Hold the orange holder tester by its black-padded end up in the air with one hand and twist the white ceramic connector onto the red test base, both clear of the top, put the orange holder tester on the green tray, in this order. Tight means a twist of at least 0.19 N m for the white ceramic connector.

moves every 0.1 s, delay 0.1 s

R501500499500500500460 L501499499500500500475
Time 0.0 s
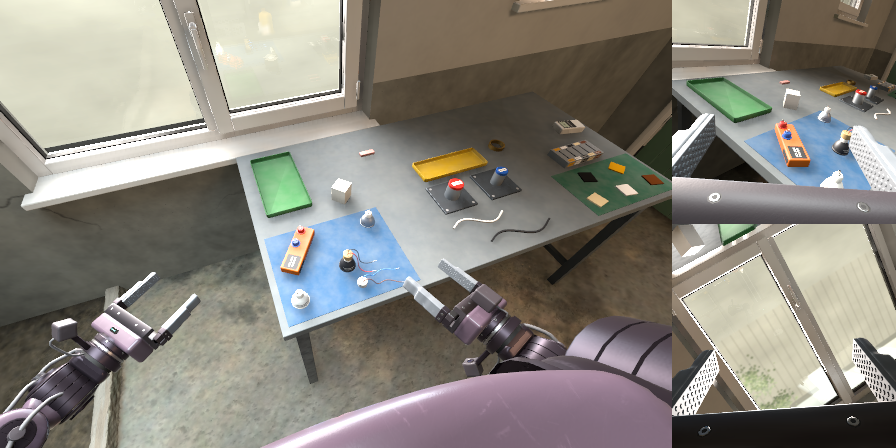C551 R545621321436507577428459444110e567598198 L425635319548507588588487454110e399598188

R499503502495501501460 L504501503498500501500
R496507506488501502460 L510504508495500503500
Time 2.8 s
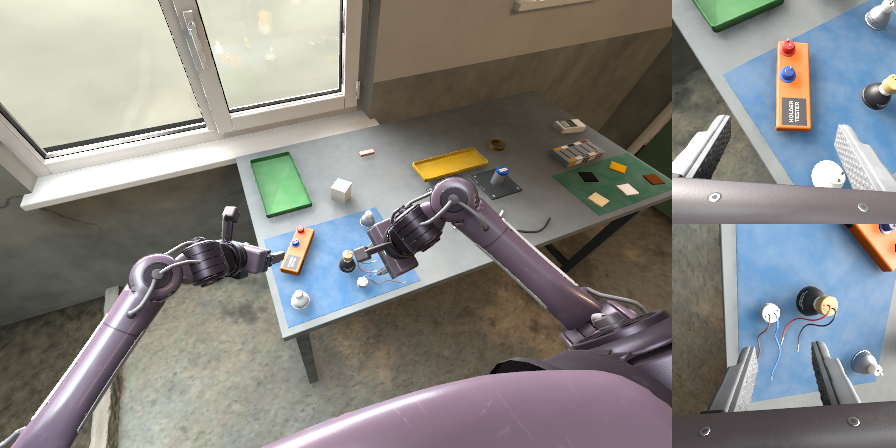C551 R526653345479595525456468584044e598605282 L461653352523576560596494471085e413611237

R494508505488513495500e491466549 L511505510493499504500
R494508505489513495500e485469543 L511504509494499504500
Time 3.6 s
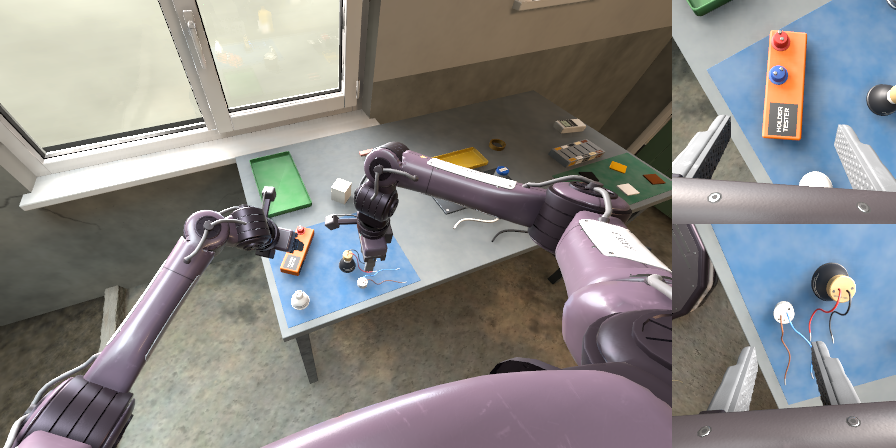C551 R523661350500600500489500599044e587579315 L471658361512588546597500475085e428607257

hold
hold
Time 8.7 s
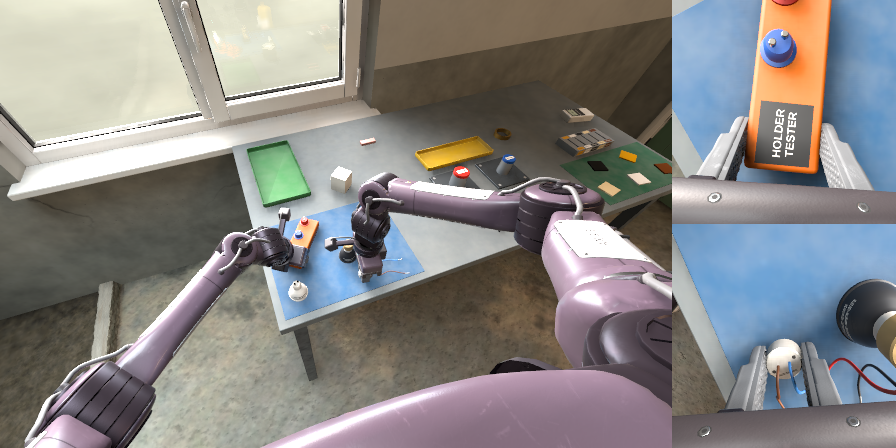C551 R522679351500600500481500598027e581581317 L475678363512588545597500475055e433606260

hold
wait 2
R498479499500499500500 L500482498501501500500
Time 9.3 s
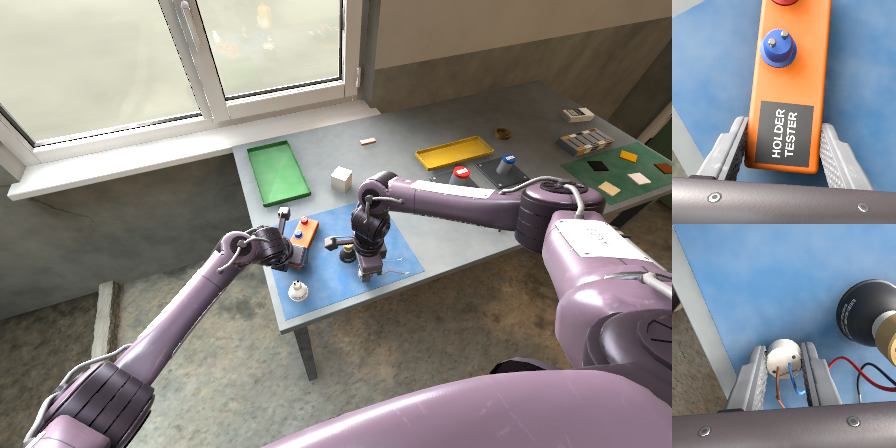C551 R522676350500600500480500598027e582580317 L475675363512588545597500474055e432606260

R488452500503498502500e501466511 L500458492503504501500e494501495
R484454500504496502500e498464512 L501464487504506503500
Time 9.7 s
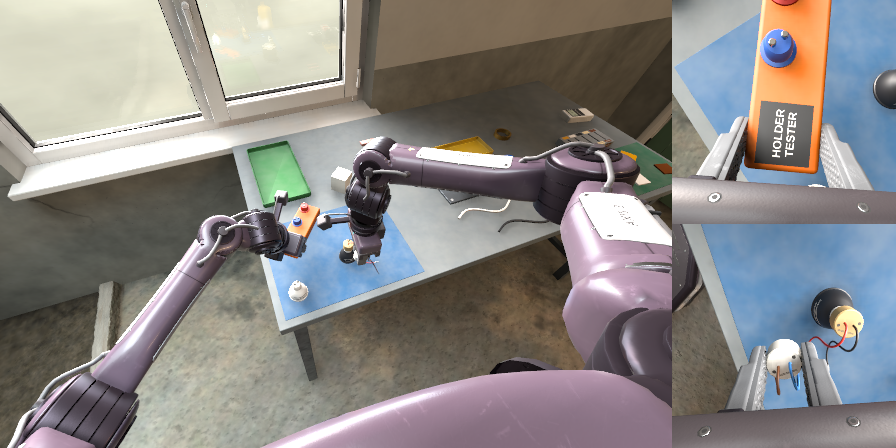C551 R517655351497600505477495597027e584566321 L475658360512587548595505468055e428607257

R480455500505496502500e493463507 L502490475507510505500
R478457500506495503500e492468506 L502495475507511505500
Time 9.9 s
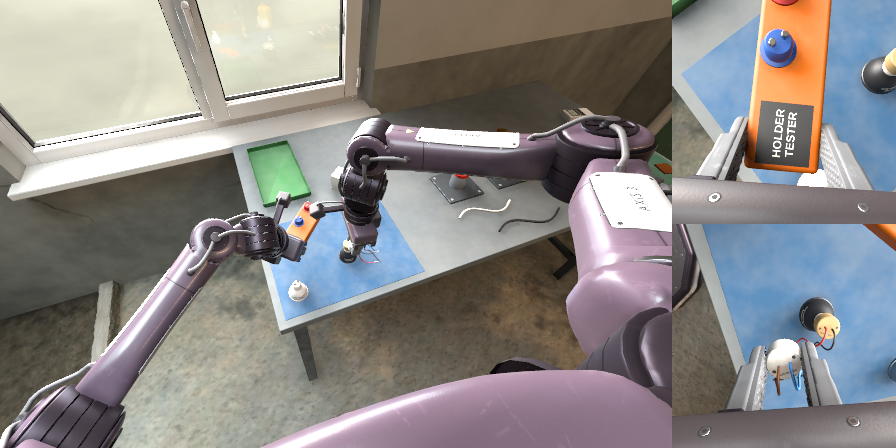C551 R513645351495600508474491596027e583558323 L476654355512585551591510461055e424608253

R476462501507494503500e490473504 L503496475507511506500
R472476502510493504500e488484504 L503497475507510506500
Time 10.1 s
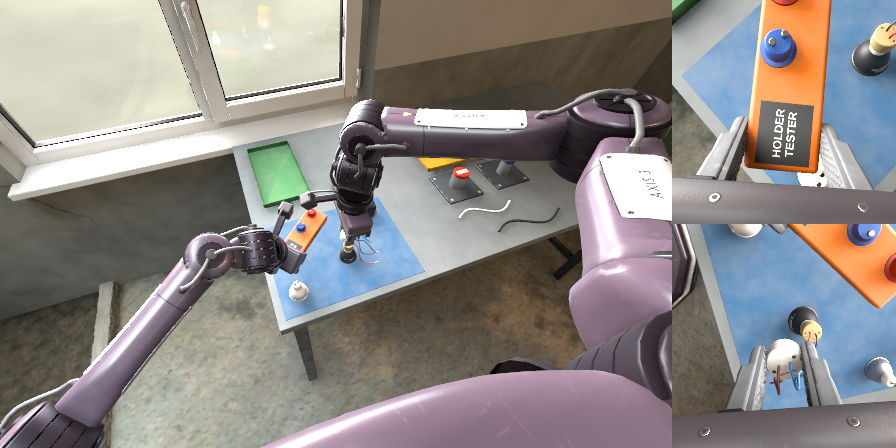C551 R508636352492599513471486595027e582550324 L477653350513583555587516454055e419608249

R470490502512491504500 L503497475507509506500
R476499502510492504500 L502497480506508505500
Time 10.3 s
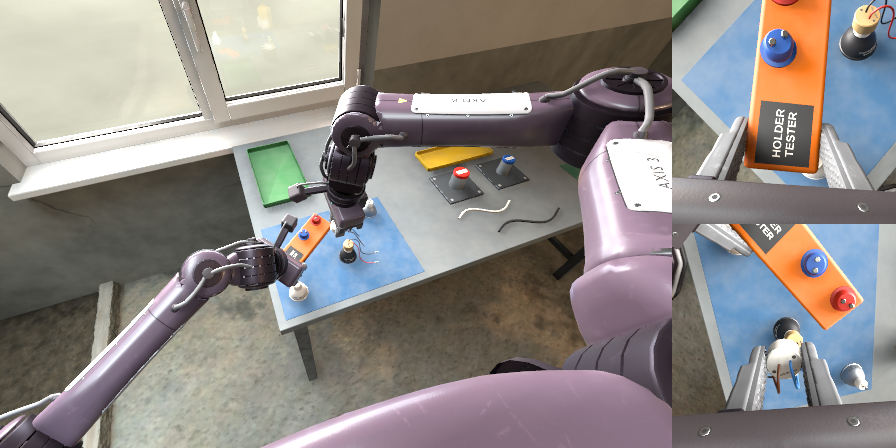C551 R502630353489598519466478592027e580546325 L478653344513580558582523448055e414608245

R482501501507495503500 L501497486504506503500
R491501500504498502500 L501499492502503502500
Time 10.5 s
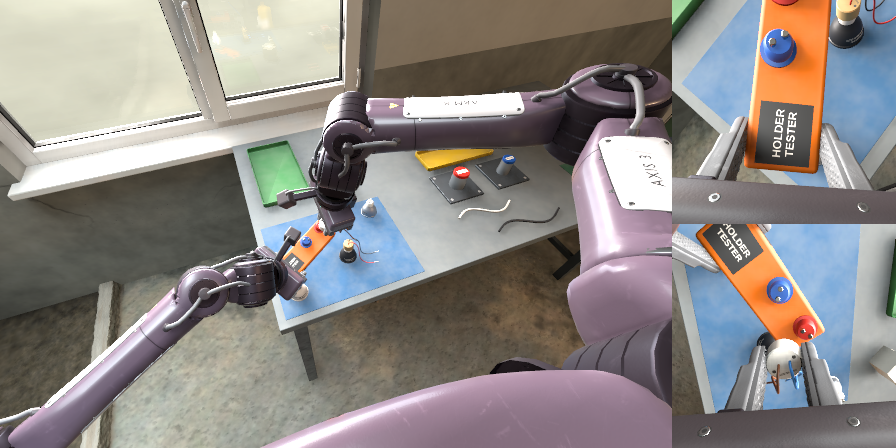C551 R497630353485595526461470587027e578546325 L478652340514578561578529445055e410606243

hold
hold
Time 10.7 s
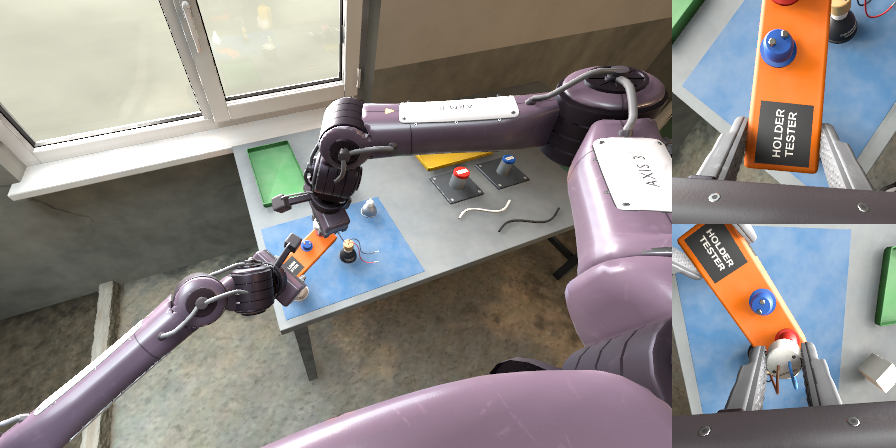C551 R494630354483594529460467585027e577547326 L478652338514578561576531443055e409605242

L500498499501500499500
hold
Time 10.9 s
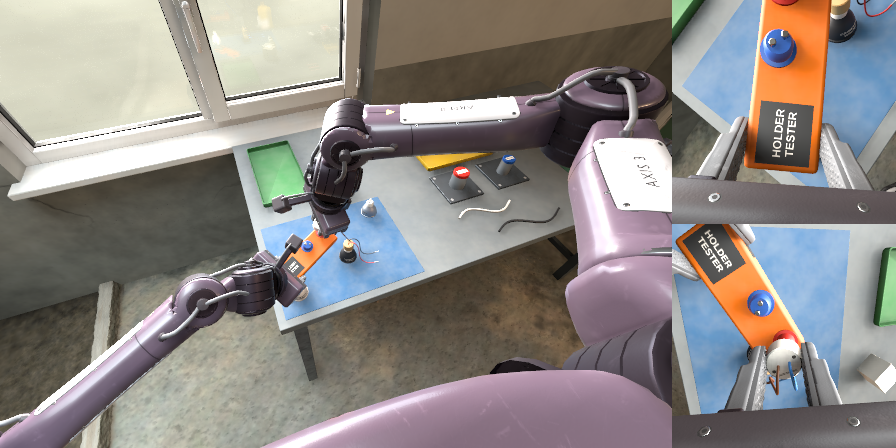C551 R494630354482594529460466585027e577547325 L478652338514578561576532443055e409605242

hold
hold
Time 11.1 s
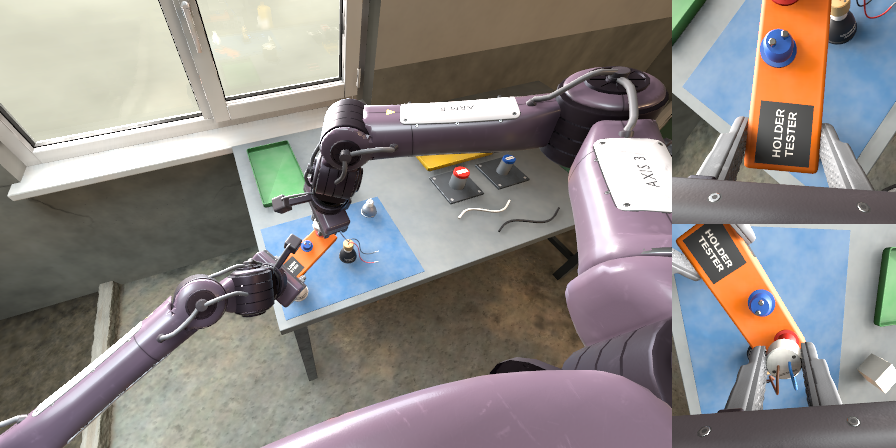C551 R494630353482594529460466585027e578547325 L478652338514577562576531443055e408605241

R504509506501500499500
R508518511
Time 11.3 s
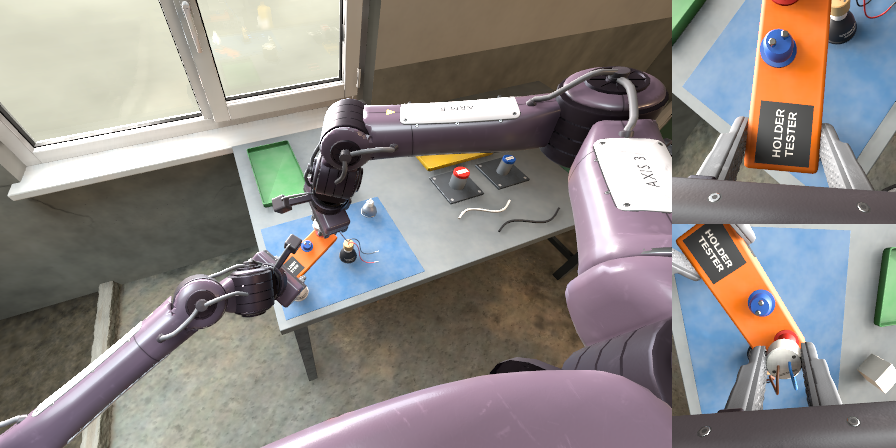C551 R494630353483594529460467585027e578547325 L478652338514577562576531443055e408605241

R505517509
R501511504
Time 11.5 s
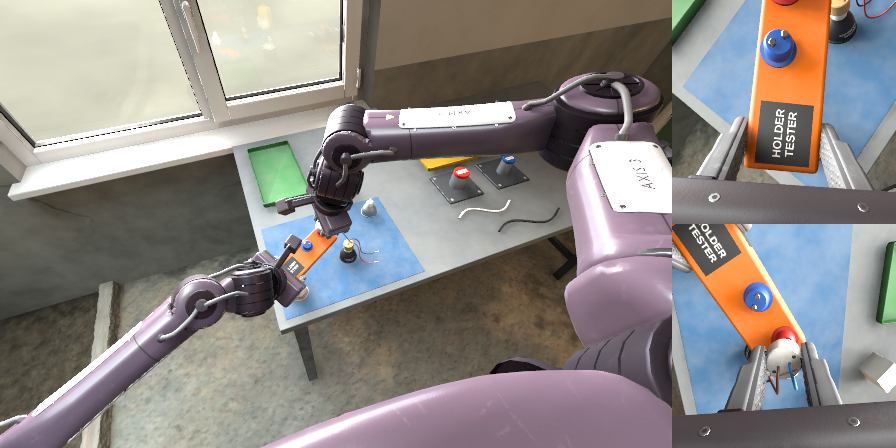C551 R496635356483594529460466585027e578549325 L478652338514577562576531443055e408605241

R499505501
R499502500
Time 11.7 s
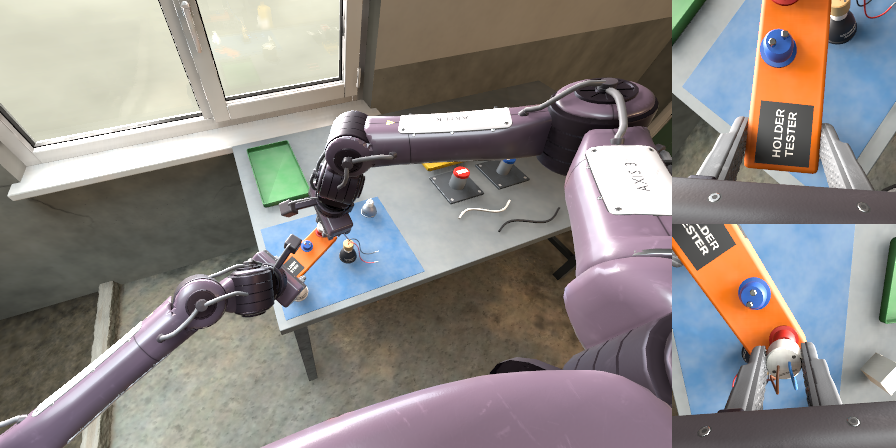C551 R496638357483594529460466585027e578550325 L478652338514577562576531443055e408605241

R499501499
hold
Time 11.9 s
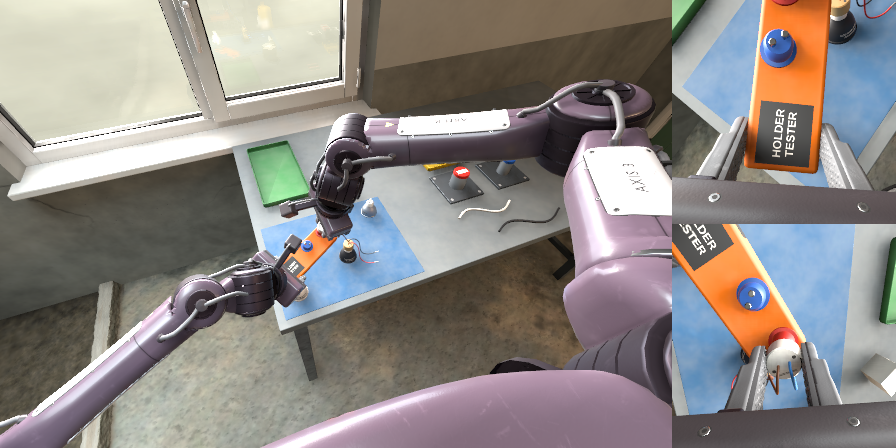C551 R496638358483594529460466585027e577551326 L478652338514577562576531443055e408605241

hold
hold
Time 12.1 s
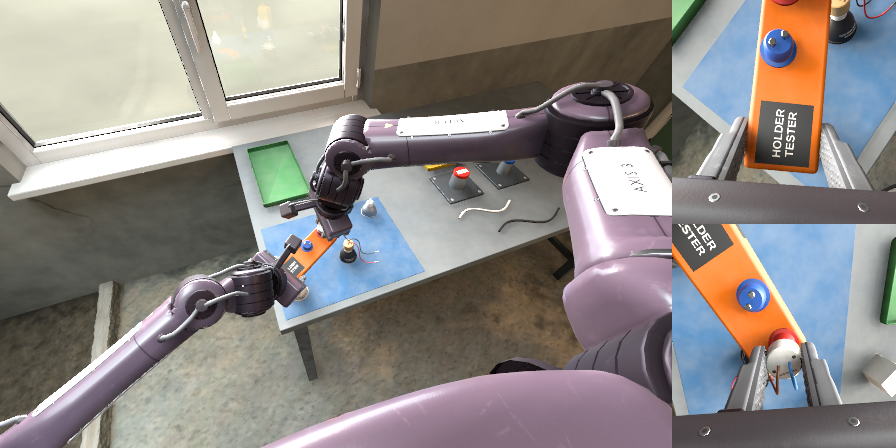C551 R496638358483594530460466585027e577551325 L478652338514577562576531443055e408605241

hold
hold
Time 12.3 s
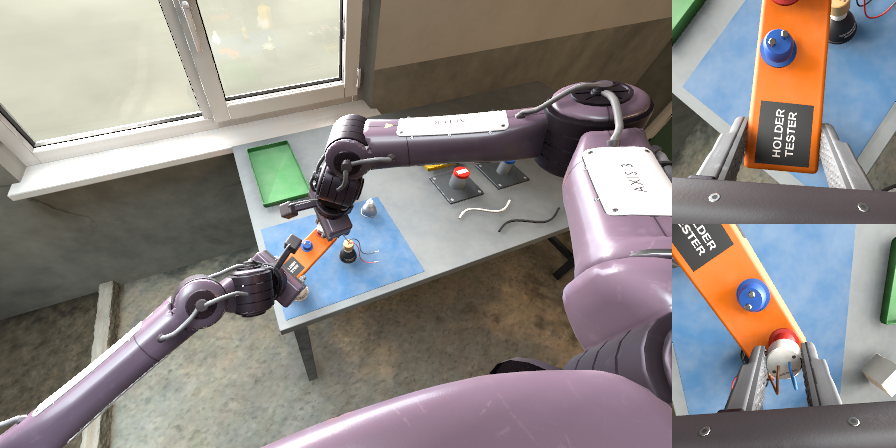C551 R496638358483594529460466585027e577551325 L478652338514577562576531443055e408605241

hold
R500500499500501500500
hold
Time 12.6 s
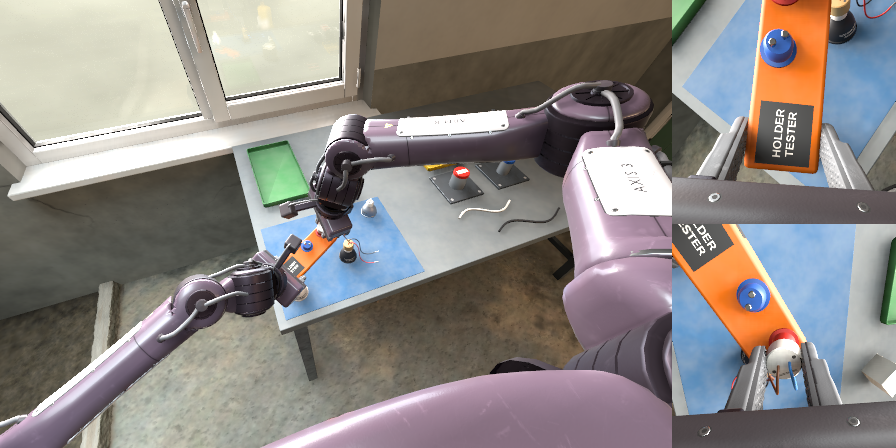C551 R496638358483594529460466585027e577551325 L478652338514577562576531443055e408605241

R499501499
R499501499
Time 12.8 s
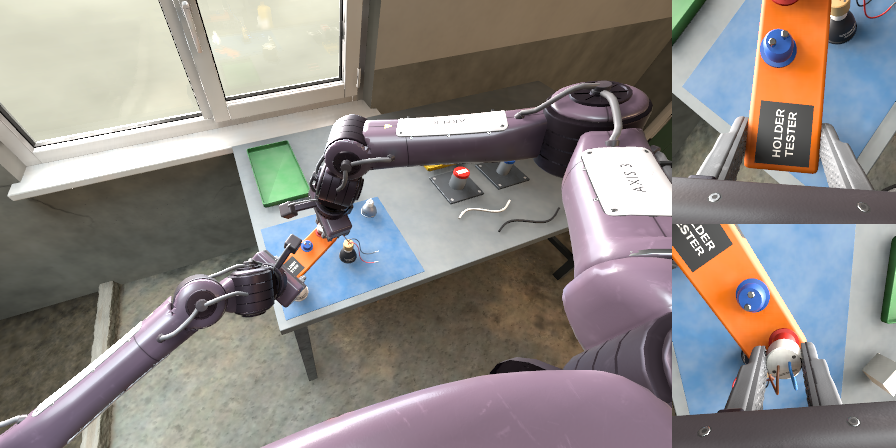C551 R496639358484594530461466586027e577551326 L478652338514577562576531443055e408605241

R499501499
R499501499
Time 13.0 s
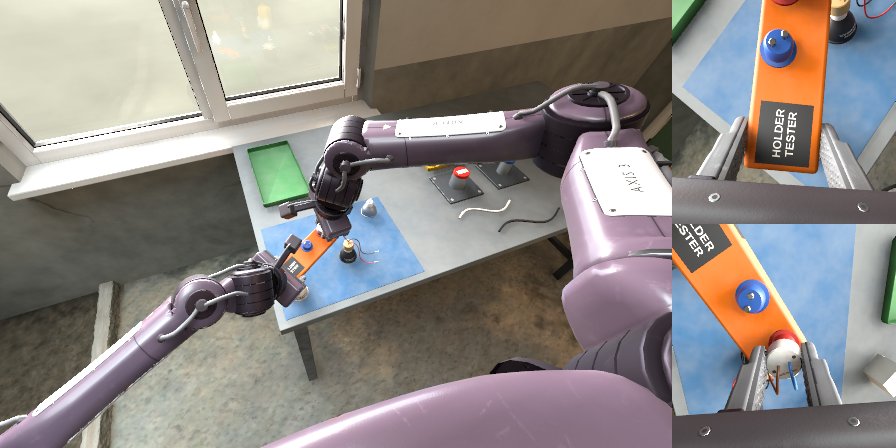C551 R496639358484594529461466586027e577551326 L478652338514577562576531443055e408605241

R500502499
hold
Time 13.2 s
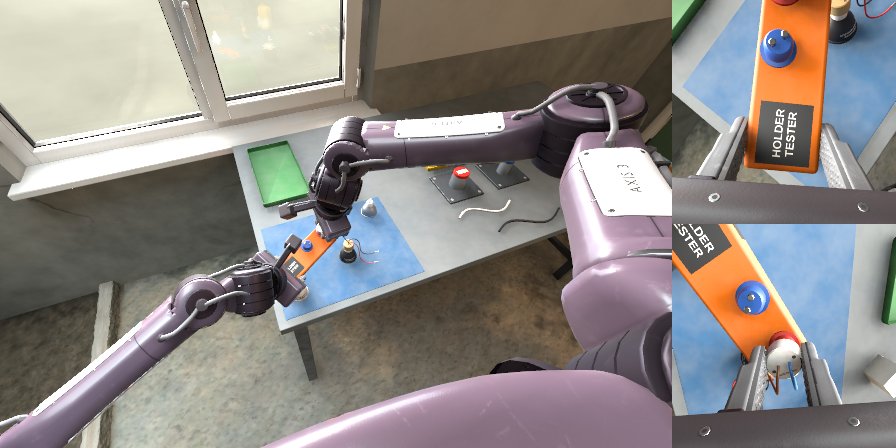C551 R496640358484594529461466586027e577551326 L478652338514577562576531443055e408605241

R500501500
hold
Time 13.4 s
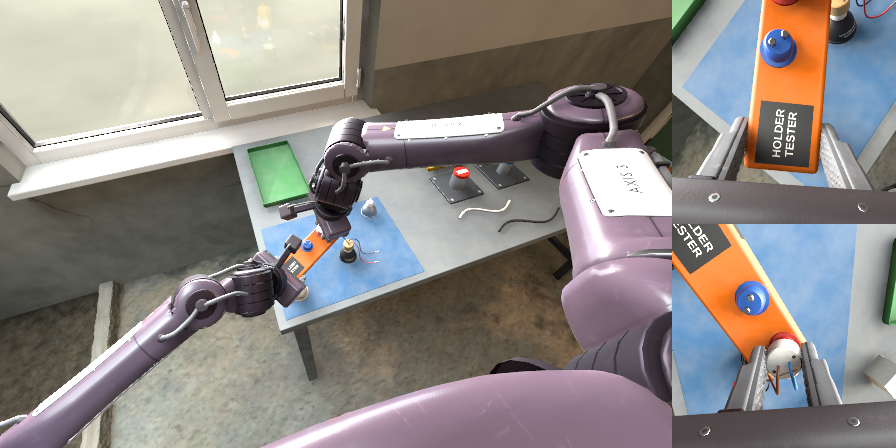C551 R496640358483594529461466586027e577552326 L478652338515577562576531443055e408605241

R500500499
hold
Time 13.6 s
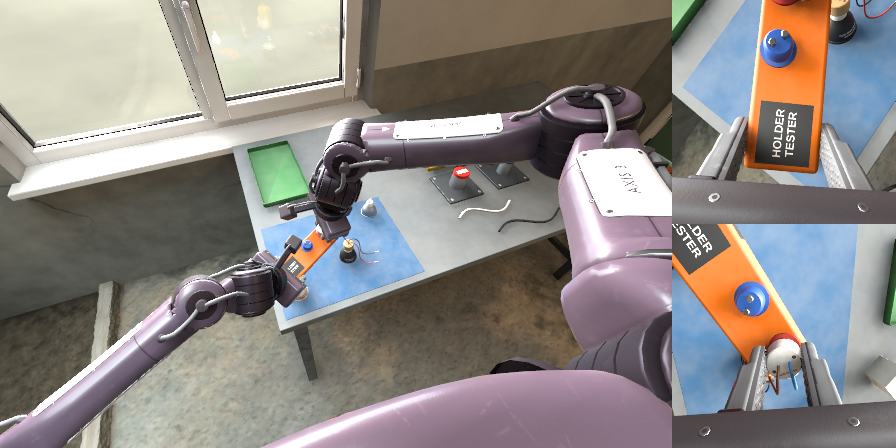C551 R495641358483594529461466586027e576552326 L478652338514577562576531443055e408605241

hold
R500499499
hold
R500499499499509503500
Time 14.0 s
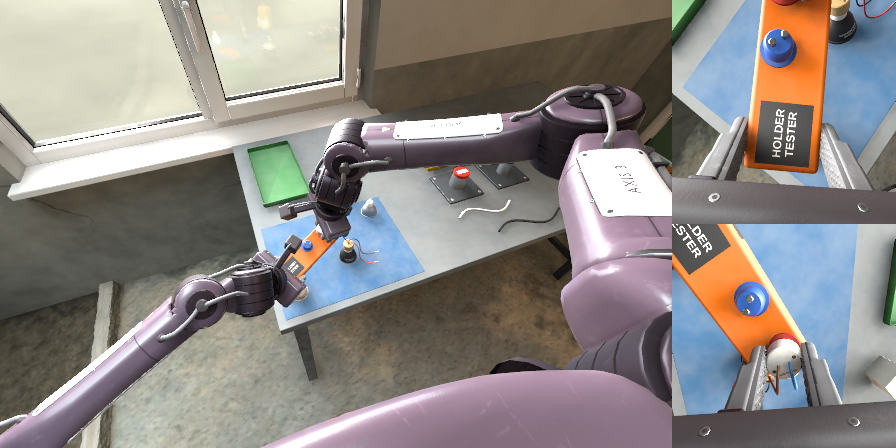C551 R495641358483594529461467586027e576552326 L478652338514577562576531443055e408605241

R500499499496525508500
R500499499494536511500e499507500
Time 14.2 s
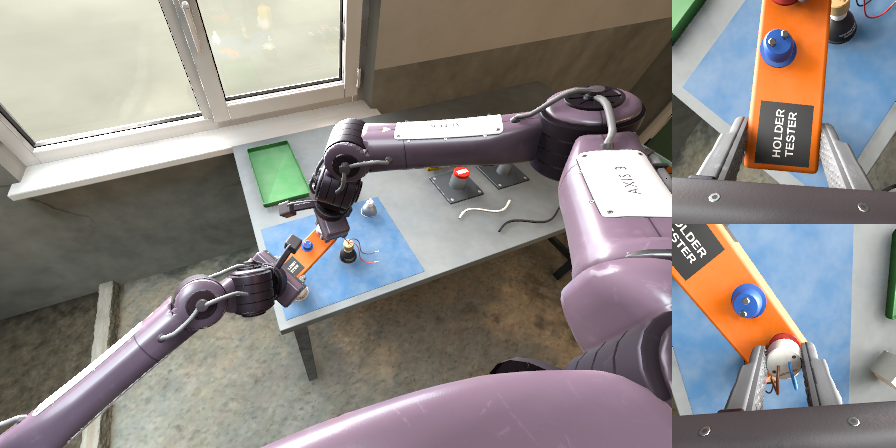C551 R496641358483594529472467590027e577552326 L478652338514577562576532443055e408605241

R500500499494541513500
R500500499494541513500
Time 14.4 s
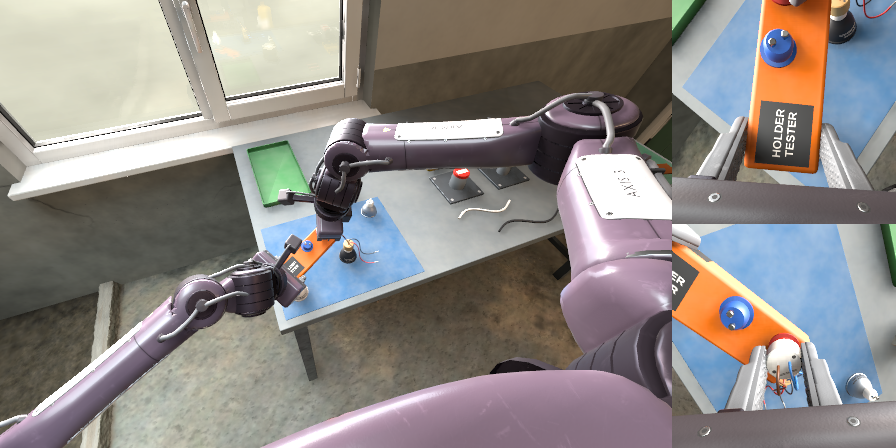C551 R495641358483594529502471596027e577554325 L478652338515577562576531443055e408605241

R500499499494538512500
R500499499495532510500
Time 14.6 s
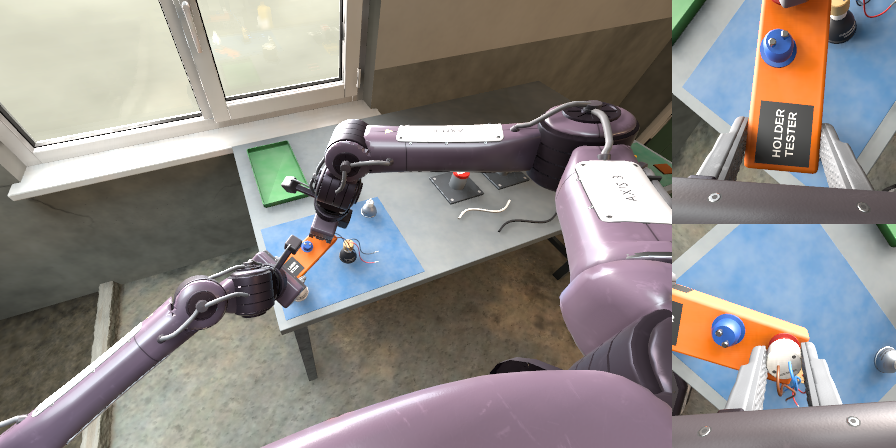C551 R495641358483594529534478591027e578556325 L478652338514577562576532443055e408605241

R500499499496524507500e498504500
R500499499497518505500 L500499499
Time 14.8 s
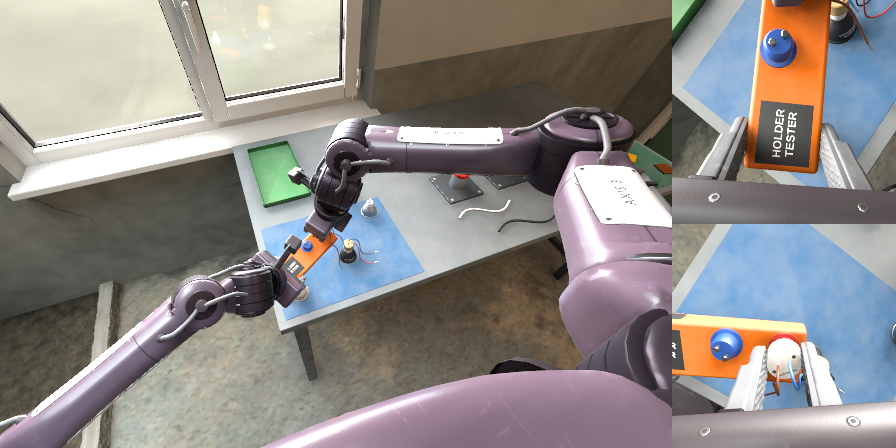C551 R496641358483594529558485580027e578559325 L478652338515577562576531443055e408605241

R500499499498515505500
R500499499499512504500 L499499499500498500500
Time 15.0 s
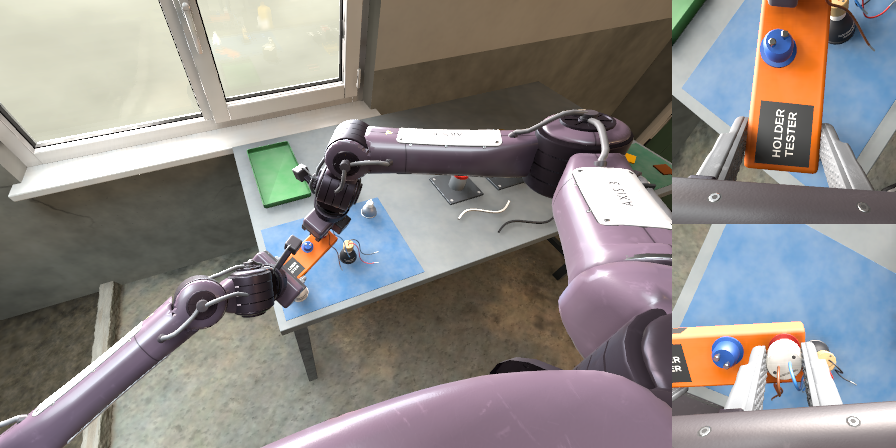C551 R496641358483594529565488575027e578559325 L478653338515577562575531442055e408605241

R500498499499507502500
R500497498 L500499499
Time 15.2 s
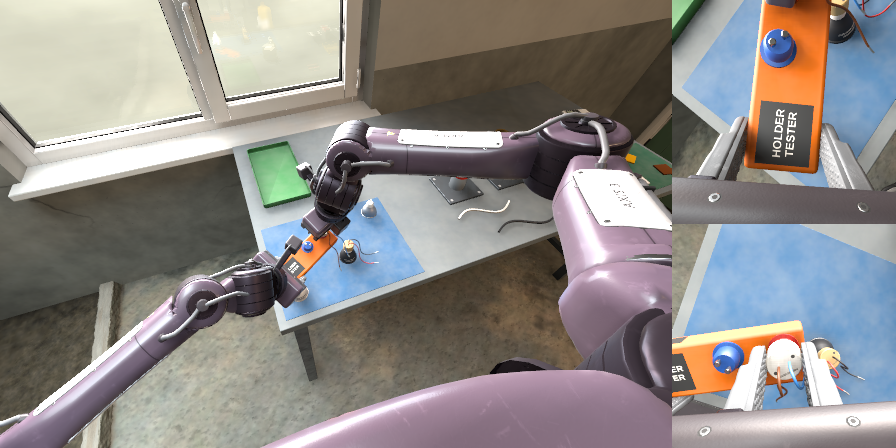C551 R496641358483594530570490571027e578560324 L478652338515577562575531442055e408605242

hold
hold
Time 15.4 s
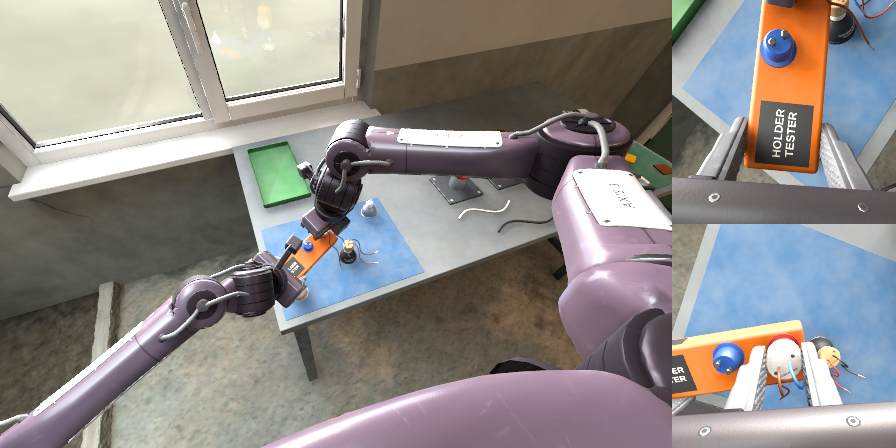C551 R496641358484594530571490570027e578560324 L479652338515577562576531443055e408605241

hold
R499498499500500500515 L499500499
hold
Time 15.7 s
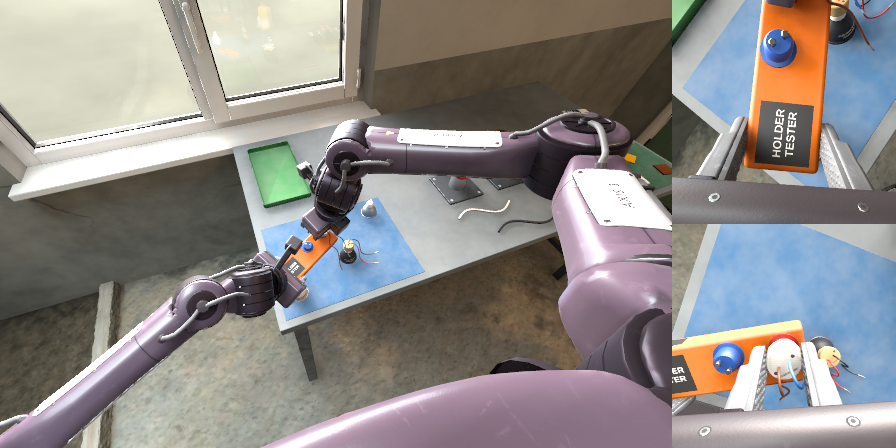C551 R496641358484594530570490570027e578560325 L479652338515577562576531443055e408605241

R500499498
L500500499500499500500
